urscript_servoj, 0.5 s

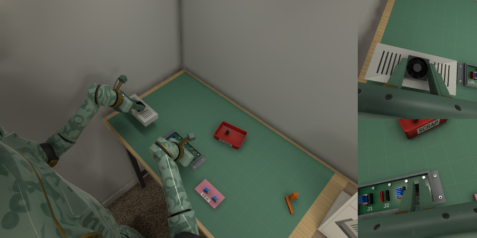R joints 31 12 -54 95 25 -102 -85, 509 -83 41, 63 -12 -77, -17 -98 2, 9. L joints 16 10 -6 110 164 95 -27, 530 225 105, 65 -12 -75, -16 -99 1, 39. Torso joints 415. Base. Camera 126 -344 832, 48 40 -78, 61 -79 -3
servoj([0.5471, 0.2137, -0.9396, 1.6656, 0.4390, -1.7808, -1.4907]) # right
rq_move(235) # right
servoj([0.2747, 0.1758, -0.1134, 1.9257, 2.8578, 1.6593, -0.4693]) # left
rq_move(165) # left
set_torso([0.415])
set_base([0.000, 0.000, 0.0000])

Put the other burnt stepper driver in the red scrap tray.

servoj([0.6090, 0.2304, -0.8802, 1.6955, 0.5264, -1.8189, -1.5551]) # right
rq_move(255) # right
servoj([0.2754, 0.1756, -0.1135, 1.9248, 2.8578, 1.6591, -0.4693]) # left
rq_move(188) # left
